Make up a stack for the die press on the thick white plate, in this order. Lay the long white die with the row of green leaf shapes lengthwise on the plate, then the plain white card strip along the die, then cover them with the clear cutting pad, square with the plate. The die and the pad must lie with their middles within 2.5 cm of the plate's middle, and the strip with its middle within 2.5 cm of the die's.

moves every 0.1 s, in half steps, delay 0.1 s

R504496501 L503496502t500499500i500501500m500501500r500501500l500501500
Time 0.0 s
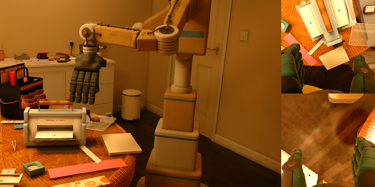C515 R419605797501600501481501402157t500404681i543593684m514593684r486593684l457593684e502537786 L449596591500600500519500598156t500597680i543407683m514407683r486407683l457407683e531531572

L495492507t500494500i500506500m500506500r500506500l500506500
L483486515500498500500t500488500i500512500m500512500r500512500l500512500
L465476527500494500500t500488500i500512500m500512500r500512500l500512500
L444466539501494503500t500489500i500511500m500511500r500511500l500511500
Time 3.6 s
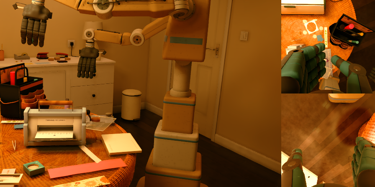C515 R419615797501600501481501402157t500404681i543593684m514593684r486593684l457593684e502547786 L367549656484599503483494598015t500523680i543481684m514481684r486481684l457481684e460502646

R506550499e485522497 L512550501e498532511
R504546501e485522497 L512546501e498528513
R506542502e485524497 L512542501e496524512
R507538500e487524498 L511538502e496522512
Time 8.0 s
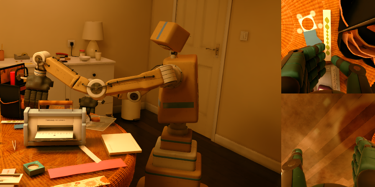C515 R419702797501600501481501402157t500404681i543593684m514593684r486593684l457593684e501645789 L368636656484599503483494598015t500523680i543481684m514481684r486481684l457481684e454604641

L506532502500498490500
L506542502499500484500
L506546502498500482500
L509542501497500486500
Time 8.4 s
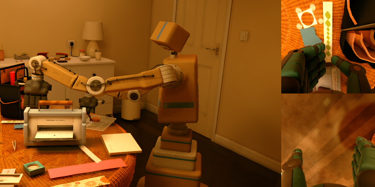C515 R419702797501600501481501402157t500404681i543593684m514593684r486593684l457593684e501645789 L368644656493600503481496598015t500523680i543481684m514481684r486481684l457481684e453601644

L512536501498500492500
L512528501
L512522501
L512520501
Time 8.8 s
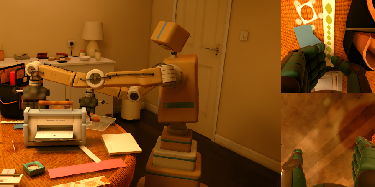C515 R419702797501600501481501402157t500404681i543593684m514593684r486593684l457593684e501645789 L368651656500600503481497598014t500522680i543481683m514481683r486481683l457481683e452593649

L512518501t500498500i500502500m500502500r500502500l500502500
R500500500 Lt500495500i500504500m500504500r500504500l500504500
hold
Li500504500m500504500r500504500l500504500
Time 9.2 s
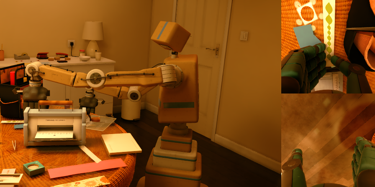C515 R419702797501600501481501402157t500404681i543593684m514593684r486593684l457593684e501645789 L368652656499600502481498598011t500520680i543483683m514483683r486483683l457483683e452593649

L512516501t500496500i500504500m500504500r500504500l500504500
Lt500496500
Lt500496500i500504500m500504500r500504500l500504500
R503496499 Lt500496500i500504500m500504500r500504500l500504500
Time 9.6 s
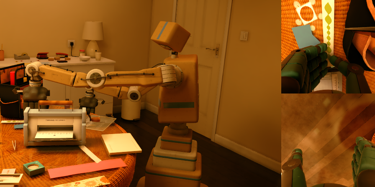C515 R419702797501600501481501402157t500404681i543593684m514593684r486593684l457593684e501645789 L368652657499600503482497598004t500517680i543487683m514487683r486487683l457487683e452593650

Lt500499500i500499500m500499500r500499500l500499500
L512518496t500493497i500502499m500502499r500502499l500502499
Lt500486494i500504498m500504498r500504498l500504498
Lt500481491i500507497m500507497r500507497l500507497
L512516496
L512508496
L509496497
L508486496501498506500
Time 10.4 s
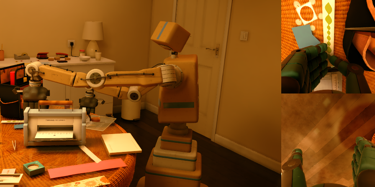C515 R419702797501600501481501402157t500404681i543593684m514593684r486593684l457593684e501645789 L368652657499600503482497598004t500517680i543488683m514488683r486488683l457488683e451593650

L511474498501498513500
L514466497501500520500
L512456501500500524500
L510462500501498523500
